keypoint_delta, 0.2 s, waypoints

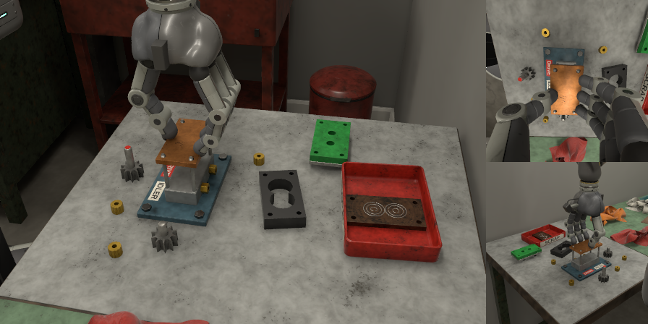R -89 400 614, 2 100 0, 98 -2 -21, 33, tips 0 -28 176, 30 28 178, 0 28 178, -30 28 178. Base. Camera 512, -2 60 80, 100 3 0

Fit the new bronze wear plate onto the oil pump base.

R499502500516499497486500503t500529487i500484495m500484495r500483495 B500500500
